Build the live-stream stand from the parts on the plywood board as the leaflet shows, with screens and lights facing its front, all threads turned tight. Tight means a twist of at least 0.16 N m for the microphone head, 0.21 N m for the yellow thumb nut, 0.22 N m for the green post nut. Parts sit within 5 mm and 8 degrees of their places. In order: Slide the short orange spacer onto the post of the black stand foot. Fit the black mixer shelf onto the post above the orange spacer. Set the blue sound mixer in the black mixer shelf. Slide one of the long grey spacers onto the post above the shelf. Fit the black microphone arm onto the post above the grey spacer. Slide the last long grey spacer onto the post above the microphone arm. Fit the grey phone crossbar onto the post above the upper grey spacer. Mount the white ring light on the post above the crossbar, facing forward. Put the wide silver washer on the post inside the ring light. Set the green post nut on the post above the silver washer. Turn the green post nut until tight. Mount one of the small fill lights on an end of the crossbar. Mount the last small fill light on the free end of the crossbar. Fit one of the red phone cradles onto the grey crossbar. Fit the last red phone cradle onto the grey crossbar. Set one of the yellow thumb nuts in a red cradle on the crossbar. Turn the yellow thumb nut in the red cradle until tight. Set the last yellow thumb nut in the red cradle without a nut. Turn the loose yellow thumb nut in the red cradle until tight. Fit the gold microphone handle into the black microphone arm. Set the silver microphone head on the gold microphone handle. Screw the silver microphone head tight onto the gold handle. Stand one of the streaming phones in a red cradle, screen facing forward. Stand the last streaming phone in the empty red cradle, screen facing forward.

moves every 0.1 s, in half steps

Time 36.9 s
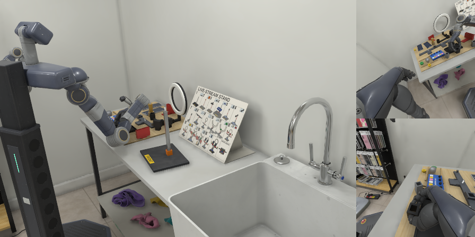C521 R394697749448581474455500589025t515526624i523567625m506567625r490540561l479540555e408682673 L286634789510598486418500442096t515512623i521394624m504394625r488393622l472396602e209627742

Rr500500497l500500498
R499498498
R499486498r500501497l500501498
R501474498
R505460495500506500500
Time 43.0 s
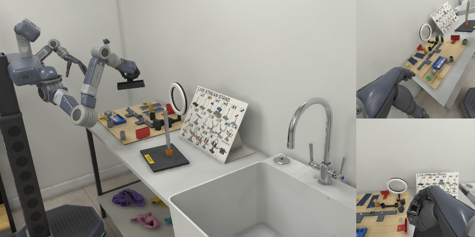C521 R429611700492581558599499514025t515526624i523566625m506567625r490542556l478542551e383636631 L323634834501598483400500491096t515512623i521394624m504394625r487393622l472396602e232627832

hold
R505504486500506500500
R514508475500512500500
R520512467500518500500
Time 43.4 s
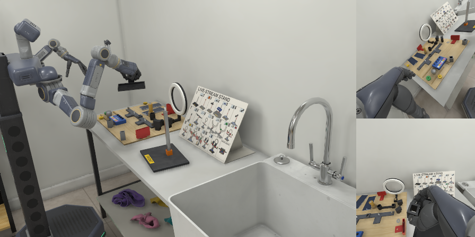C521 R431612696496581558600499508025t515526624i523566625m506567625r490542556l478542551e382637630 L323634834501598483400500491096t515512623i521394624m504394625r488393622l472396602e232627832

R522514461500526500500
R524516458500532500500
R524516460500534500500
R523514463500534500500
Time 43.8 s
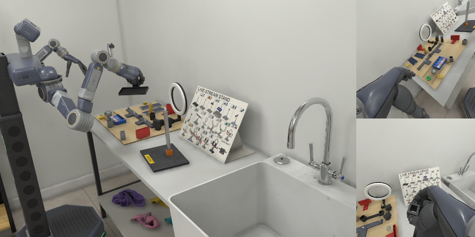C521 R438616687510581558599500484025t515526624i523566625m506567625r490542556l478542551e378639628 L323634833501598483400500491096t515512623i521394624m504394625r487393622l472396602e232627832

R521512465499534498500e484500488
R520512467499534498500t502515496i499493498r500501500
R518512468500534500500
R517512470500534500500
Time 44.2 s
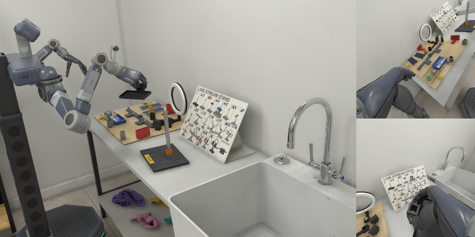C521 R443619680525581554591499459025t515526624i523566625m506567625r490543556l478542551e375640626 L323634834501598483400500491096t515512623i521394624m504394625r487393622l472396602e232627832

R519512470498534501500
R519512470498536501500
R519512470500536500500
R519512470500534500500e501492498
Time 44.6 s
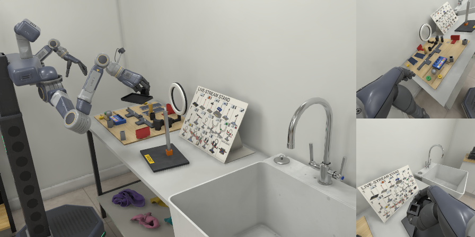C521 R448622673538581545577499436025t515526624i523566625m506566625r490543556l478542551e376640626 L323634834501598483400500491096t515512623i521394624m504394625r488393622l472396602e232627832

R521512469500534500500e504490499
R523512469500534500500e506490500
R523514469500534500500
R523514464498536501500
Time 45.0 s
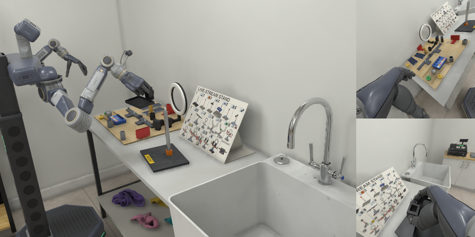C521 R454625666548581533558500418025t516526624i523566625m506566625r490543556l478542551e377638626 L323634834501598483400500491096t515512623i521394624m504394625r487393622l472396602e232627832

R525514464498534501500
R527514463500530500500
R527516463500528500500
R523514469500522500500
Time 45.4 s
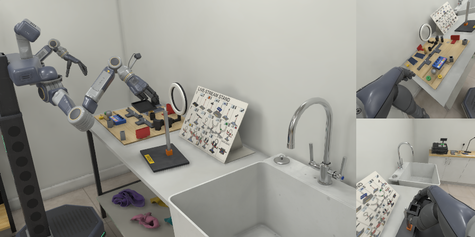C521 R461629657554581522538499407025t516526624i523566625m506566625r490543556l478542551e379637628 L323634834501598483400500491096t515512623i521394624m504394625r488393622l472396602e232627832

R516508475500514500500
R506502486
R501500496499502498500
Re499494498
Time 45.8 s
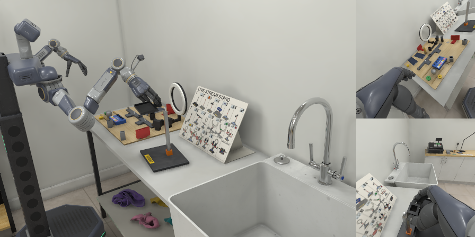C521 R463630655555581519533499406025t516526624i523566625m506566625r490543556l478542551e380637629 L323634833501598483400500491096t515512623i521394624m504394625r487393622l472396602e232627832

R498498501500500500500
hold
hold
R504498501
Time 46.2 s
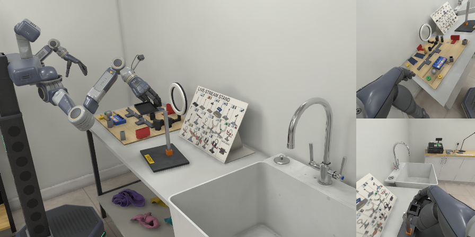C521 R463630655555581519534499406025t516526624i523566625m506566625r490543556l478542551e380637628 L323634834501598483400500491096t515512623i521394624m504394625r488393622l472396602e232627832

R514498505499500502500
R519500507497500505500t500514496
R521500507497498505500
R520500505499498504500
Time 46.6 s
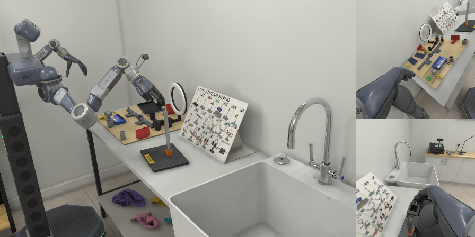C521 R467630656552583518534499406025t515526624i523566625m506566625r490543556l478542551e383635631 L323634834501598483400500491096t515512623i521394624m504394625r487393622l472396602e232627832

R518500505499500504500
R516502506499500502500
R512504505
R504504501498500501500
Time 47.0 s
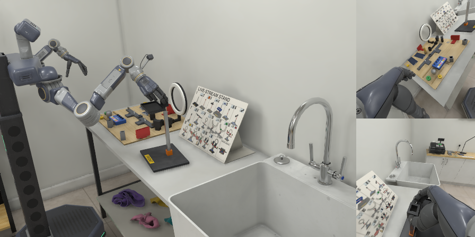C521 R471631658551584518534499406025t515526624i523566625m506566625r490543556l478542551e386633633 L323634834501598483400500491096t515512623i521394624m504394625r487393622l472396602e232627832

R500504500
R498506499500500500500
R498510499
R498512499
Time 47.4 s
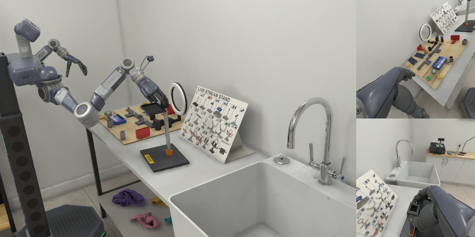C521 R471633657551585517535499406025t515526624i523566625m506566625r490543556l478542551e385634633 L323634833501598483400500491096t515512623i521394624m504394625r487393622l472396602e232627832

R498512499e498502499
R498510499e497500497
R498508499
R498508501
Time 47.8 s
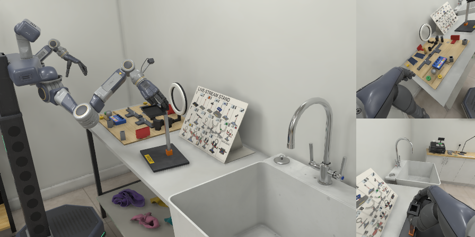C521 R471636657550585517534499406025t515526624i523566625m506566625r490543556l478542551e385636632 L323634833501598483400500491096t515512623i521394624m504394625r488393622l472396602e232627832

R498508501
R498510499
R498510499
R498510499
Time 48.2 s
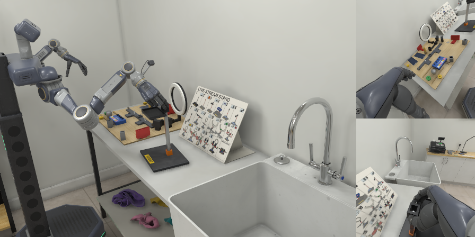C521 R471638657551585517534499406025t515526624i523566625m506566625r490543556l478542551e384637632 L323634834501598483400500491096t515512623i521394624m504394625r487393622l472396602e232627832

R498510501
R498510499
R498512499
R498514499
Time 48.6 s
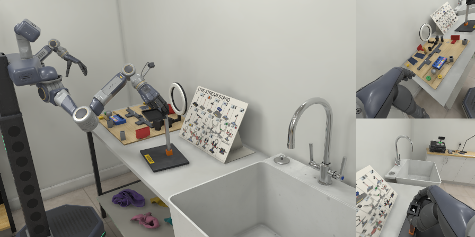C521 R471641658550585517534499406025t515526624i523566625m506566625r490543556l478542551e383639632 L323634834501598483400500491096t515512623i521394624m504394625r487393622l472396602e232627832

R498518499
R498524499
R498530499e491514498
R498538499e487518497
